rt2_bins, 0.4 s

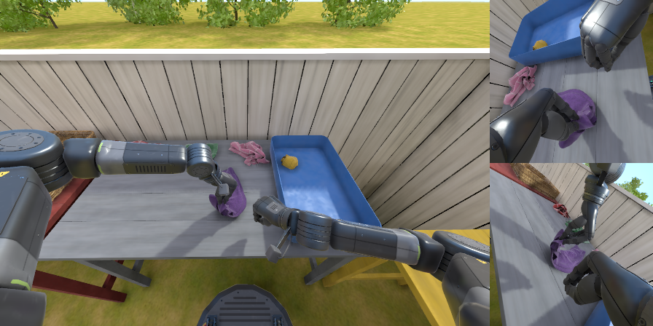R 350 -47 861, 19 16 -97, 75 62 24, 0, tips 14 40 123, 22 48 125, 5 49 124, -13 51 122, -28 53 109. L 417 80 867, -19 25 -95, -58 75 31, 0, tips 14 -37 125, 22 -51 126, 2 -50 126, -13 -47 121, -27 -49 109. Base. Head 0 43. Camera 94 0 1387, 70 0 -71, 0 -100 0

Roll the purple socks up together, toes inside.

0 128 128 128 128 128 128 255 128 128 128 128 128 128 128 128 128 128 128 128 128 128 128 109 158 122 141 140 118 255 128 128 128 128 128 128 128 128 128 128 128 128 128 128 128 128 128 128 128 128
